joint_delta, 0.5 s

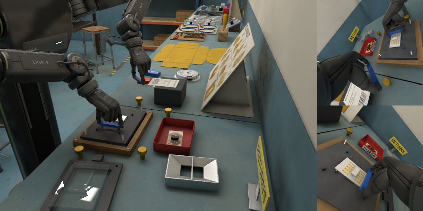R joints 89 42 -111 123 38 -64 84, 470 -91 55, 0 0 -100, 97 24 0, 44, tips 13 1 105, 13 78 107, 6 37 53, -8 35 48, -18 34 44. L joints 116 52 -130 133 51 -44 68, 435 129 117, 0 0 -100, -86 51 0, 43, tips 13 -1 104, 12 -76 105, 6 -38 53, -8 -36 47, -18 -35 43. Torso joints 662. Base. Camera 929 -600 473, -43 77 -47, 87 49 -1

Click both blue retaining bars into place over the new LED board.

R493499496496491503504485t500510501i500493501m500500500r500500500l500500500 L499500500500499500501485t501483500i501516500m500500501r500500500l500500500 B500500500
